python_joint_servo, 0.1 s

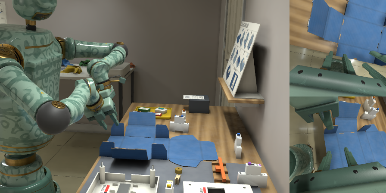R joints 74 35 -87 131 65 -77 24, 401 -3 95, 32 51 -80, 93 1 38, 40. L joints 97 33 -102 135 93 -105 139, 390 103 101, 31 0 -95, 2 -100 1, 31. Torso joints 269. Base. Camera 679 -1213 533, -11 96 -25, 99 12 1
right.servo_j([1.300, 0.614, -1.517, 2.292, 1.130, -1.351, 0.417])
right.gripper.move(0.040)
left.servo_j([1.689, 0.575, -1.780, 2.351, 1.628, -1.828, 2.419])
left.gripper.move(0.031)
torso.move(0.269)
base.move(0.000, 0.000, 0.000)

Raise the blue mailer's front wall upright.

right.servo_j([1.300, 0.615, -1.516, 2.292, 1.132, -1.350, 0.418])
left.servo_j([1.681, 0.572, -1.792, 2.359, 1.597, -1.837, 2.437])
